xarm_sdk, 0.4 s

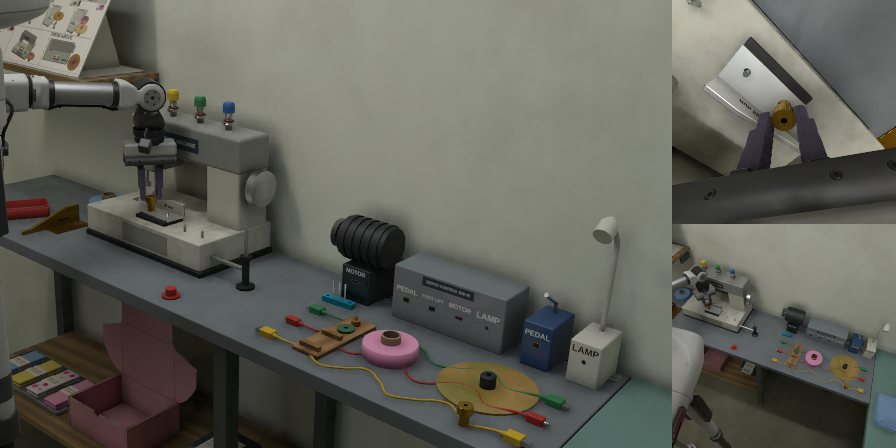R 801 67 128, 1 0 -100, -69 72 -1, 24. Base. Camera -691 -1049 708, 86 38 -33, 42 -91 5
arm.set_servo_cartesian([801.3, 66.6, 127.5, -179.6, 0.5, -136.2])
arm.set_gripper_position(183)
base.move(0.0, 0.0, 0.0)

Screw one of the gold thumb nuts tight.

arm.set_servo_cartesian([800.9, 65.7, 128.5, -180.0, 0.7, -192.4])
arm.set_gripper_position(106)
base.move(0.0, 0.1, 0.0)
